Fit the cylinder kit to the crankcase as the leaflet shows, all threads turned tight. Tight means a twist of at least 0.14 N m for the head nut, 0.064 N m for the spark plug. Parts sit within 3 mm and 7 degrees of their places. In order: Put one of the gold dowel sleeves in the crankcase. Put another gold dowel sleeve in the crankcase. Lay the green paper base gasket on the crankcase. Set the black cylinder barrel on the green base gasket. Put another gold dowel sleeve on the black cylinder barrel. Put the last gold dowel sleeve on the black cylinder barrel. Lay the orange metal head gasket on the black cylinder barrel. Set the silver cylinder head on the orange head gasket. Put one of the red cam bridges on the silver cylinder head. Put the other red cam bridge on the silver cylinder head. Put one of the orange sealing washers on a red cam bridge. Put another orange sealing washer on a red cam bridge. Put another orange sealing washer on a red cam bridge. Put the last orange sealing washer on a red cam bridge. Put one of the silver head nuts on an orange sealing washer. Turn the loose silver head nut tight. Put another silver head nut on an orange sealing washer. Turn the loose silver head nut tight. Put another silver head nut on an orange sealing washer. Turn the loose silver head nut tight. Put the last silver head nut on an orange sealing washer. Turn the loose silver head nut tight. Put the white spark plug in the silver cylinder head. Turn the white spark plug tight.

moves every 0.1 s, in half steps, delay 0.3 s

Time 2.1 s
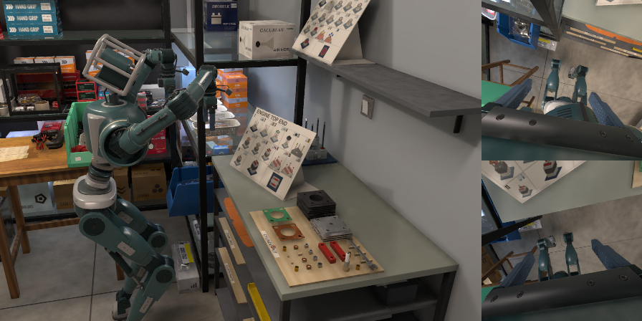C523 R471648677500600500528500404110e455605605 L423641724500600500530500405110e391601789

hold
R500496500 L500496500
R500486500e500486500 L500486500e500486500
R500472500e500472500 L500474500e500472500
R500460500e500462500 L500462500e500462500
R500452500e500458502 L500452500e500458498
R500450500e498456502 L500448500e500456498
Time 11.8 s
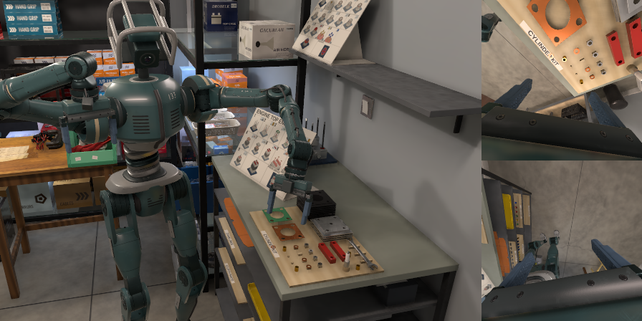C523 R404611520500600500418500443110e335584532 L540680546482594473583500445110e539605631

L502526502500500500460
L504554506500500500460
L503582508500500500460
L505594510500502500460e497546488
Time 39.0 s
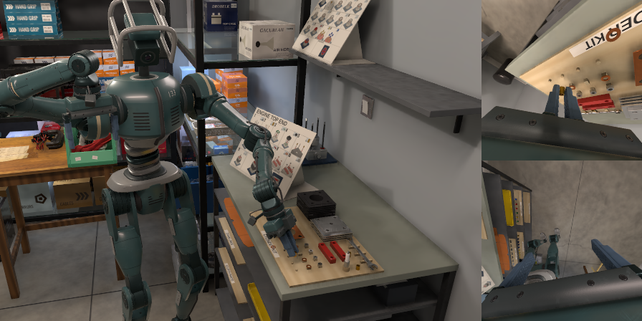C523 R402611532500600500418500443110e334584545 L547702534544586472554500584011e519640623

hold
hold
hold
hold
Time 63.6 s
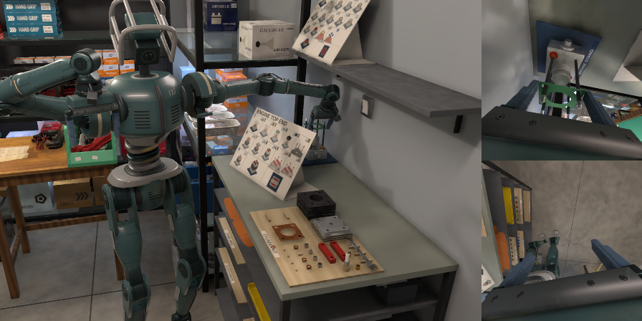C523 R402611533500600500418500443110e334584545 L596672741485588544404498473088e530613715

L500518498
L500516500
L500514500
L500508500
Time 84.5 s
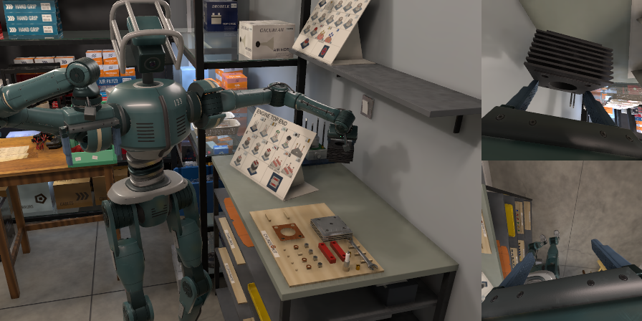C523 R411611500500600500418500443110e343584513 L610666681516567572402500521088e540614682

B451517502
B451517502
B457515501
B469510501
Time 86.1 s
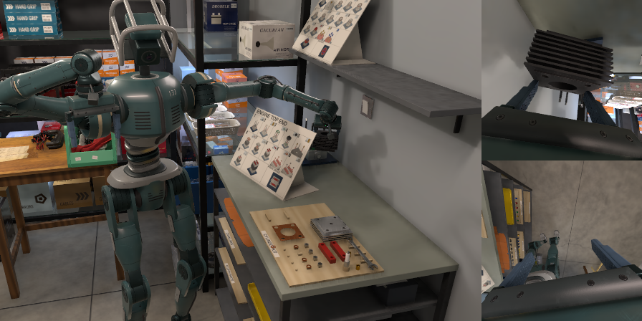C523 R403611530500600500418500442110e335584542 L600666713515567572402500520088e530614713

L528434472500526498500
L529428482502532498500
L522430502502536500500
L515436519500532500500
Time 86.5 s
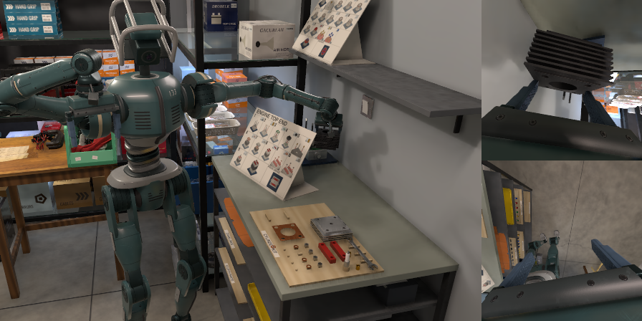C523 R403611531500600500418500442110e335584542 L603662711519568571403500526088e531614713

L502452532500510498500
L491466535500486498500
L487474537502472500500
L485476537502466500500
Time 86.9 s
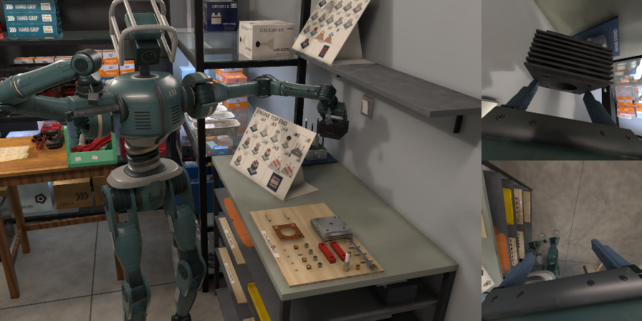C523 R403611531500600500418500442110e335584542 L608647712536568564413500550088e526616718

L481480541500464498500
L479482547500464498500
L476484552502466498500
L476484554502466500500
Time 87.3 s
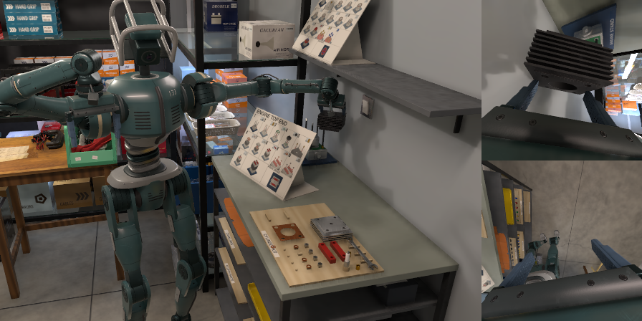C523 R403611531500600500418500442110e335584542 L606643721522568570405500530088e528614716

L474486558500464500500
L472488560500464500500
L469490564502466498500
L469490564502470498500
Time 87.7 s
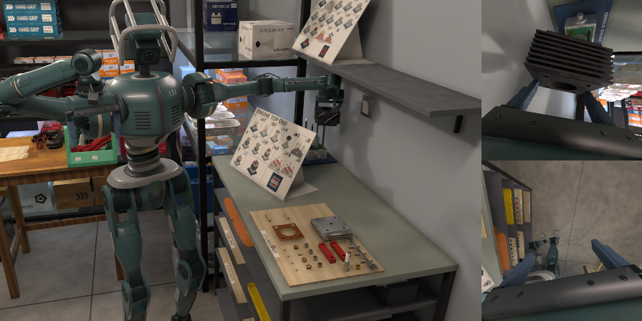C523 R403611531500600500418500442110e335584542 L601641733503568573400500504088e529613715

L474492552502476500500
L481492535500482500500
L493492514
L498492502502498500500
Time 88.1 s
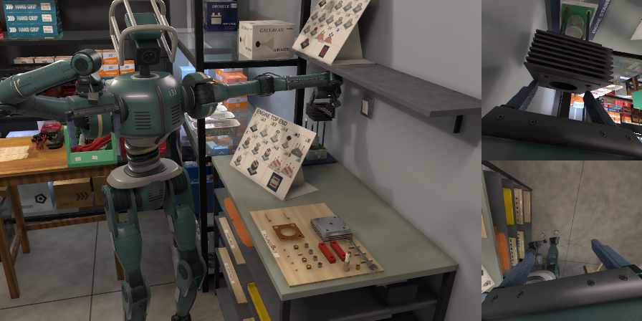C523 R403611531500600500418500442110e335584542 L595640747485568572402501479088e529613714

hold
hold
hold
L498494496500500500500
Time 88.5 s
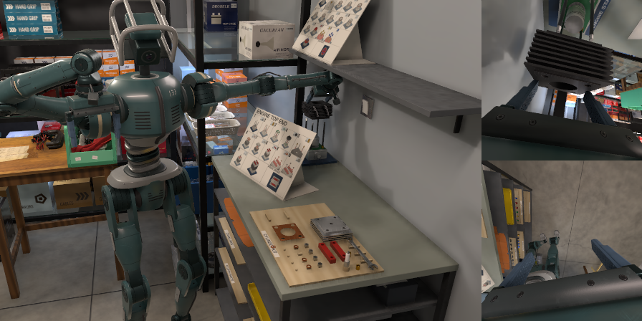C523 R403611531500600500418500442110e335584542 L593640751481568571404501473088e530613714

hold
hold
L498492498
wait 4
L498492496
L496492496
hold
hold
hold
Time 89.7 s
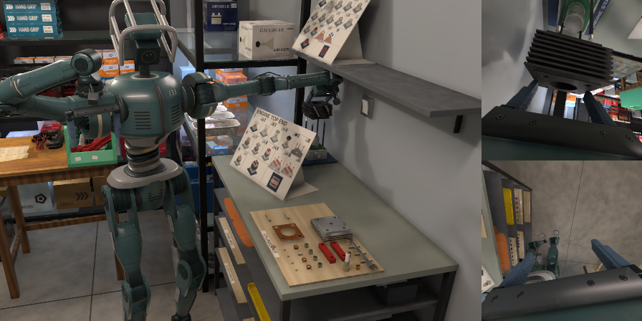C523 R403611531500600500418500442110e335584542 L593640750481568571404500473088e530613714

L498494496
L498498494502500500500
L498502494504500500500
L498504496
L498504496502500498500
L498502496
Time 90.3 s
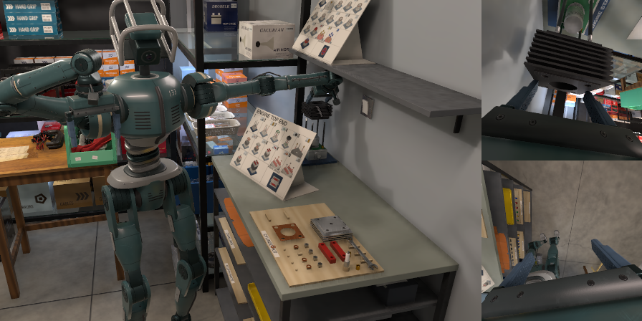C523 R403611531500600500418500442110e335584542 L593641750481568571404500473088e530613714

L498500498
L498500498
L498500498
L498500498
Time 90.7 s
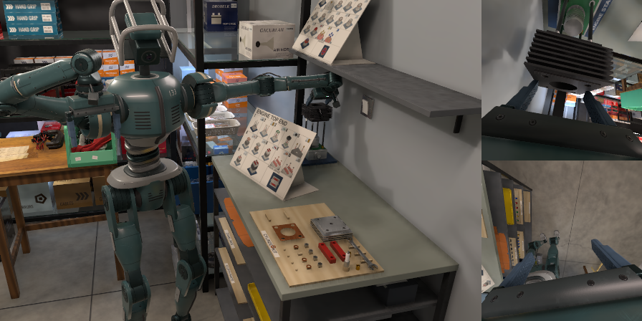C523 R403611531500600500418500442110e335584542 L593643750481567572404501473088e529613715

L498502498
L498504498
L498506500
L500494498500500500500
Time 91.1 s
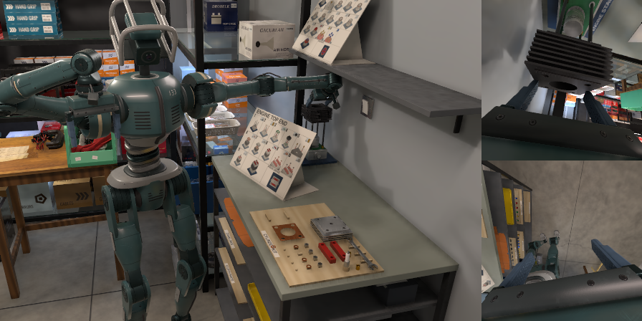C523 R403611531500600500418500442110e335584542 L593644749481567572404501473088e529613715

hold
hold
hold
hold
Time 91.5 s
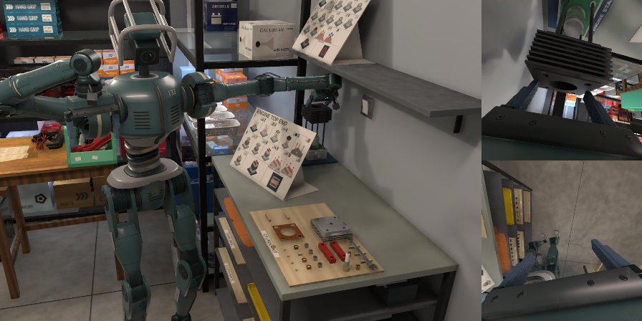C523 R403611531500600500418500442110e335584542 L593644749481567572404502473088e529613715

hold
hold
L498496498
L498498498500500502500
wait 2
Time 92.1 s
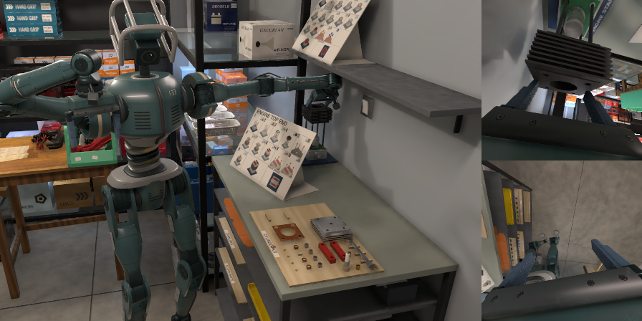C523 R403611531500600500418500442110e335584542 L593644749481567572404502473088e529613715

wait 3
L496498498
L496498500
L498498502
L500498504
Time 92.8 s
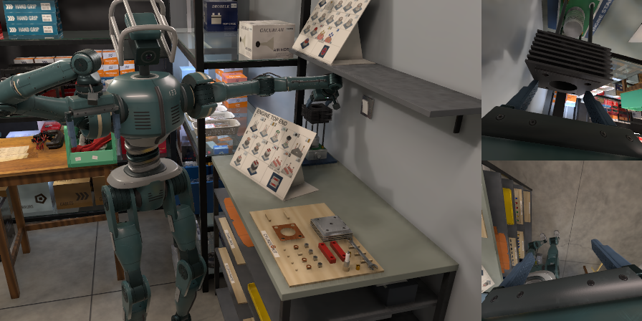C523 R403611531500600500418500442110e335584542 L593644749481567572404501473088e529613714

L502498502
hold
L502496498
hold
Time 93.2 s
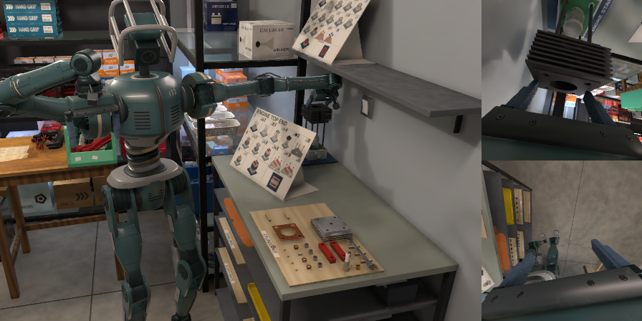C523 R403611530500600500418500442110e335584542 L593644750481567572404501473088e529613714

L500494496
L498498496
L498500498500500500500
L498498498
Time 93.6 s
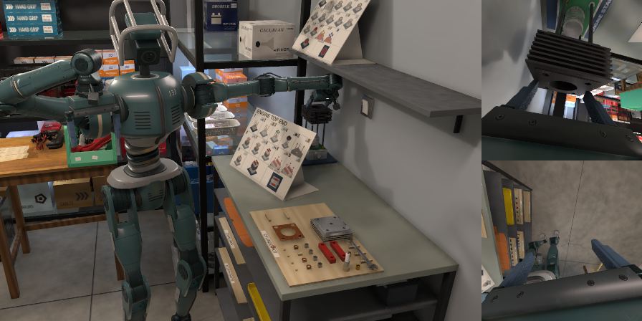C523 R403611531500600500418500442110e335584542 L593645750480567571404500473088e530613714

L498498496
L498498496
L498498498502498502500
L498498498
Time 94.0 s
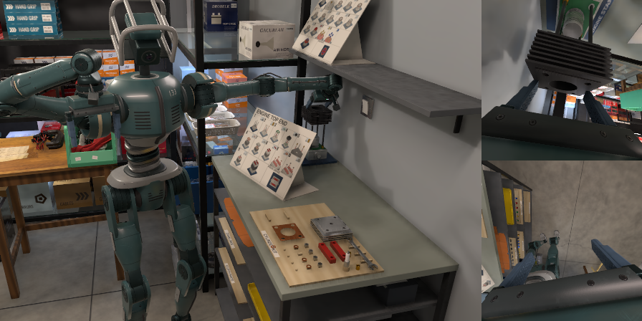C523 R403611531500600500418500442110e335584542 L593646750480568571404500473088e530613714

L498498496
L498498498
L498498498500500500500
L498500498
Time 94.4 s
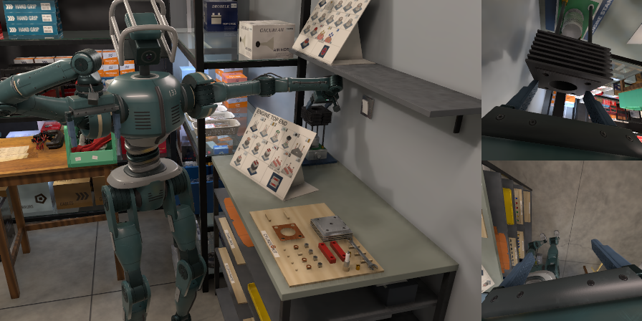C523 R403611531500600500418500442110e335584542 L593647750479567571404499472088e530613713

hold
L498498498
L498498496
L498500496
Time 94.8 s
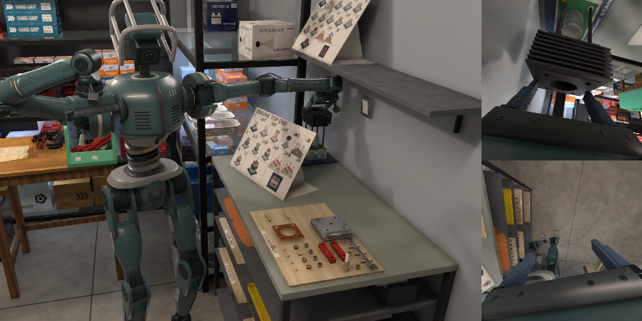C523 R403611531500600500418500442110e335584542 L593649750479568571404499472088e530613713

L498498498
L498498498
L498498498
L498498498
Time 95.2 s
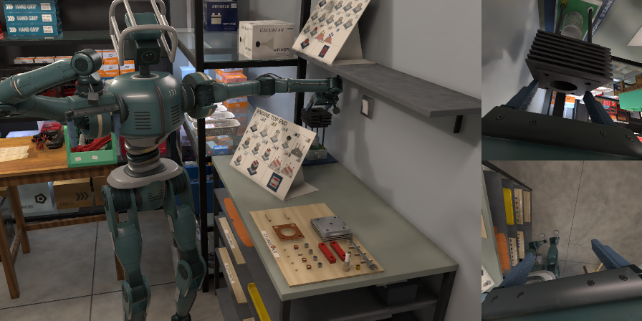C523 R403611531500600500418500442110e335584542 L593650750479567571404499472088e530613714

L498498496500500500500
L498498496
L500498496
L500498498
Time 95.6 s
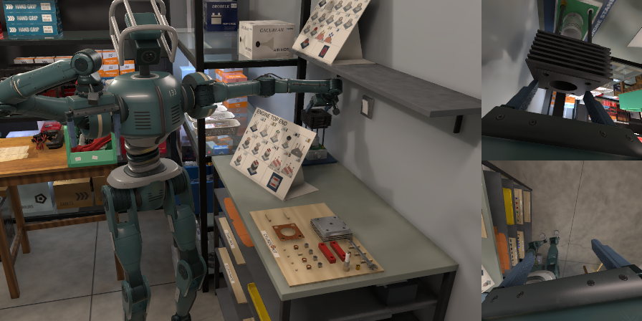C523 R403611531500600500418500442110e335584542 L593651750479568571404499472088e530614714

L498498496
L498498498
L498498498
L498498496
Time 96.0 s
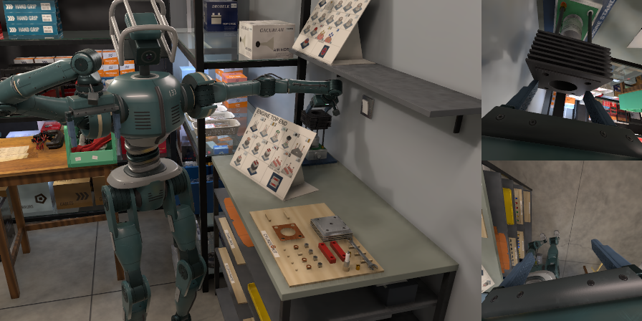C523 R403611531500600500418500442110e335584542 L593652750479568570404499472088e530614714

L498498496
L498500498
L498498498
L498498498
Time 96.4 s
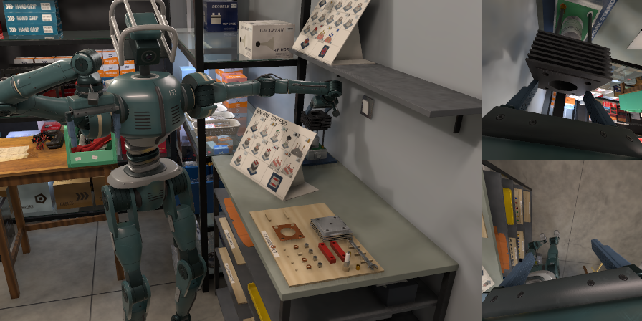C523 R403611531500600500418500442110e335584542 L593653750479568570404499472088e530614713

L498498496
L498498496
L500498496
L500498498
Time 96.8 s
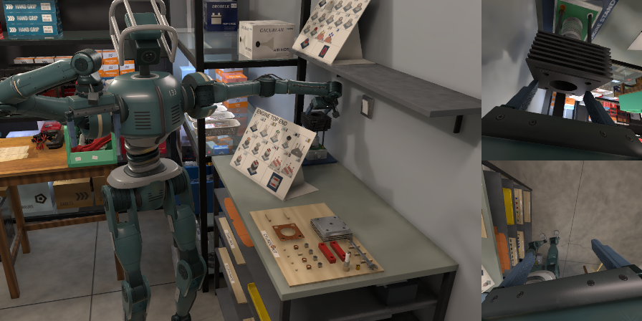C523 R403611531500600500418500442110e335584542 L593655750479568570404499472088e530614714

L498498498
L498498496
L498498498
L498498498
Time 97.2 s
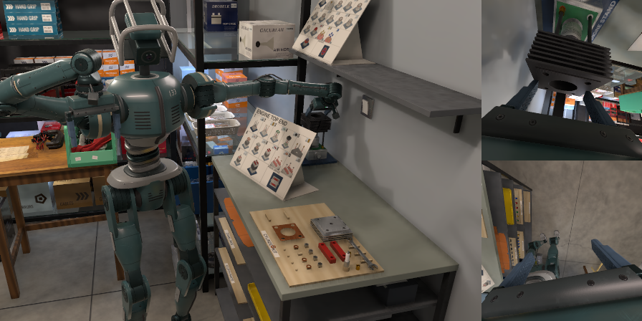C523 R403611531500600500418500442110e335584542 L593656750479568570404499472088e530614713

L498498498
L498498496
L498498496
L498498496
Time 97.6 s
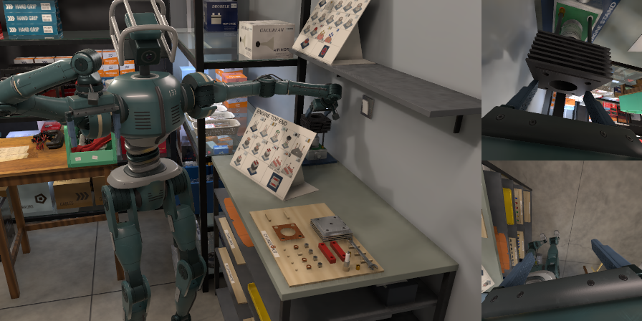C523 R403611531500600500418500442110e335584542 L593657750479568570404499472088e530614713

L498498498
L498498498
L500498498
L500498496
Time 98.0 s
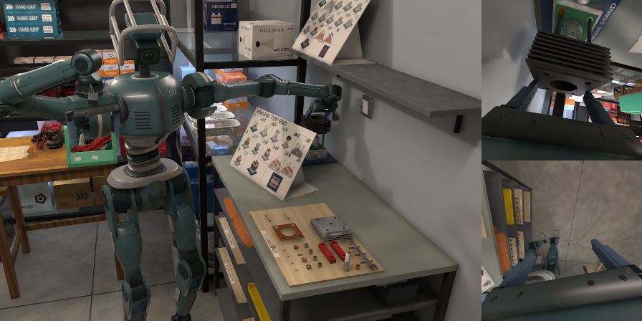C523 R403611531500600500418500442110e335584542 L593658750479568570404499473088e530614713

L498498496
L498498496
L498498498
L498498498
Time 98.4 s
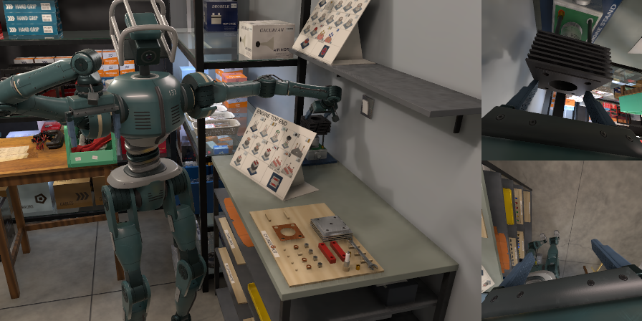C523 R403611531500600500418500442110e335584542 L593659750479568570404499473088e530614713

L498498498
L498498496
L498498496
L498498496
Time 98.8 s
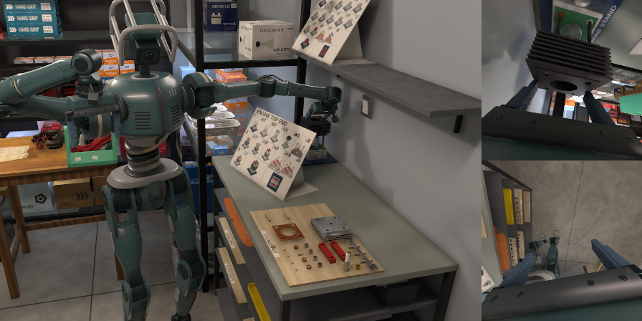C523 R403611531500600500418500442110e335584542 L593661750479568570404499472088e530614713

L498498498
L500498498
L500498498502502500500
L498498498
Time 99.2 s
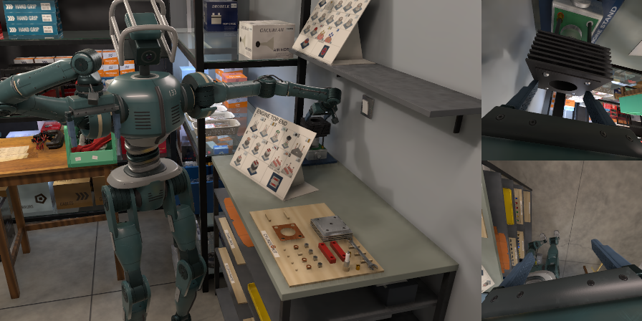C523 R403611531500600500418500442110e335584542 L593662750479568570404499473088e530614713

L498498498
L498498498
hold
L498498496
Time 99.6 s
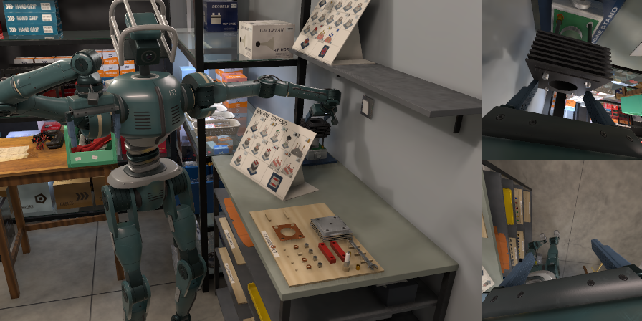C523 R403611531500600500418500442110e335584542 L593663750480568571404499474088e530614713

L498498496
L500498498
L500496498500500502500
hold
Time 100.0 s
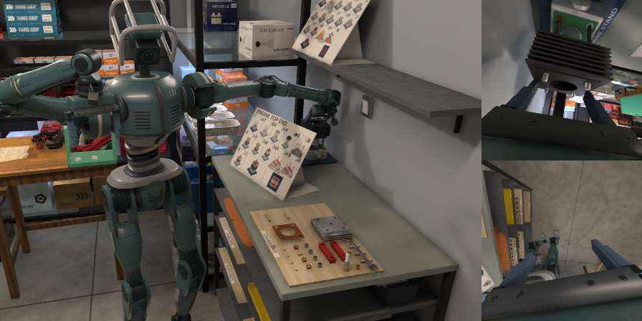C523 R403611531500600500418500442110e335584542 L593664750480568571404499473088e530614713

hold
hold
hold
hold
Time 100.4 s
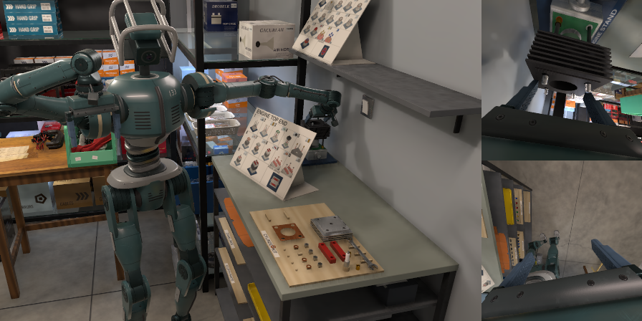C523 R403611531500600500418500442110e335584542 L593665750479568570404498473088e531614712

L498494498
L498498498
L498502498
L498502496
L498502496
L498502498
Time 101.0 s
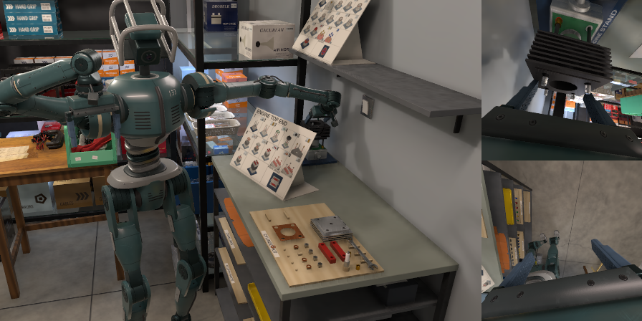C523 R403611531500600500418500442110e335584542 L593666750479568570404498473088e531614712

L498504498
L498504498
L498502496
L500502496
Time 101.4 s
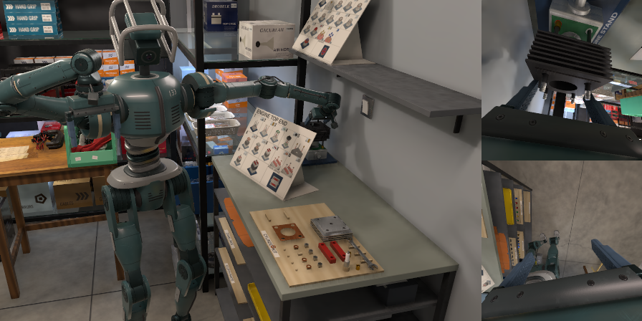C523 R403611531500600500418500442110e335584542 L593668750479568570404498473088e531615712

L500502498
L500502498
L498502498
L498502498
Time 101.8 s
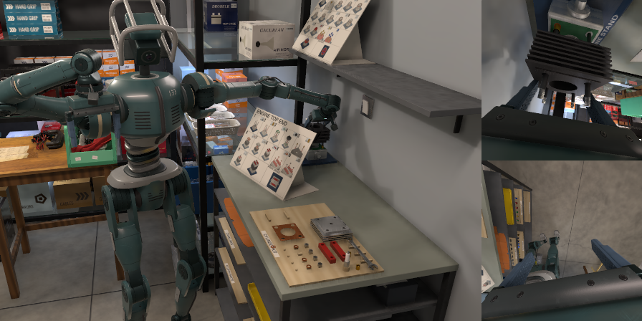C523 R403611531500600500418500442110e335584542 L593670750479568570404498473088e532615711

L498502498
hold
hold
hold
